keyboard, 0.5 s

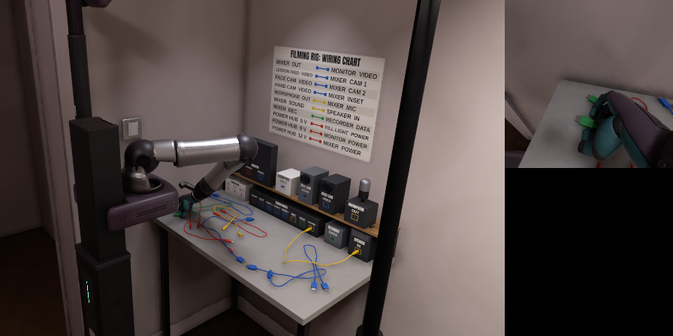R -290 861 1692, -36 91 -19, -48 0 88, 14, tips 17 26 107, 17 68 108, 7 44 74, -10 40 66, -22 39 60. Base. Camera 858, 2 34 94, 100 -5 0

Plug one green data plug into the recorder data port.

> x9 thumb 0 5 0 index 1 -9 0
